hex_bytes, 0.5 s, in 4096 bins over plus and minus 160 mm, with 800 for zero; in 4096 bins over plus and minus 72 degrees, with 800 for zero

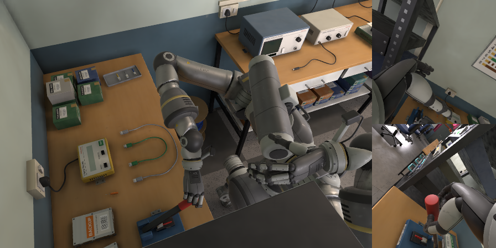R 34 826 321, -13 96 -24, 22 -21 -95, 17, tips 14 19 90, 14 60 91, 5 37 64, -8 34 56, -18 33 50. L 165 458 282, -79 30 54, 58 8 81, 81, tips 13 10 103, 18 -89 104, 3 -89 105, -11 -90 102, -24 -88 86. Camera 1004, 1 79 61, 100 -1 0

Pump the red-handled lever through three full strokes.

40192A5988918D386DB127F37C78017F38388008027FB7F0800800800800800800800800800800800800000800800800800800800800800800800800800800800800
